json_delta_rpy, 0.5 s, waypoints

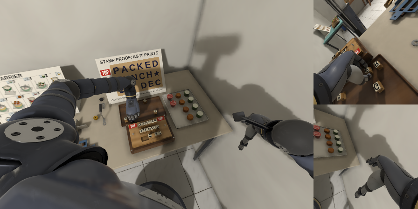R 458 -146 261, 0 0 -100, 100 0 0, 96, tips 15 -12 123, 21 106 124, 4 106 125, -13 107 122, -28 104 102. L 407 377 32, 0 0 -100, 80 60 0, 13, tips 15 -28 124, 15 -67 126, 6 -44 74, -10 -40 66, -22 -39 60. Base. Head 29 52. Camera 115 37 709, 53 30 -79, 49 -87 0

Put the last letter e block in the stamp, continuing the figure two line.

{"left": {"position": {"x": -0.7, "y": -0.1, "z": 7.5}, "grip": 0.03, "thumb": {"thumb_x": 0.1, "thumb_y": -5.0, "thumb_z": -0.9}, "index": {"index_x": 0.1, "index_y": 6.8, "index_z": -1.4}, "middle": {"middle_x": 0.4, "middle_y": -0.2, "middle_z": -0.6}, "ring": {"ring_x": 0.0, "ring_y": -0.1, "ring_z": 0.1}, "little": {"little_x": 0.2, "little_y": 0.1, "little_z": 0.0}}}
